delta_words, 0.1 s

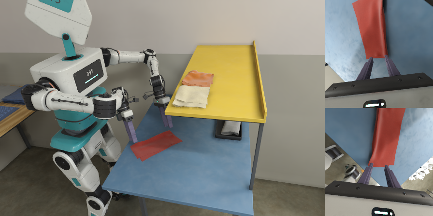R -225 776 974, 19 93 -31, 47 -36 -80, 44. L -33 776 1082, 18 93 -32, -48 37 80, 44. Base. Camera 841, -4 52 85, 100 9 0

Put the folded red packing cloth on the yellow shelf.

R right 7 up 10 near 6 tipaway 3 ccw 5 tipleft 2 L left 3 up 10 near 1 tipaway 2 ccw 5 tipleft 3 B500500500
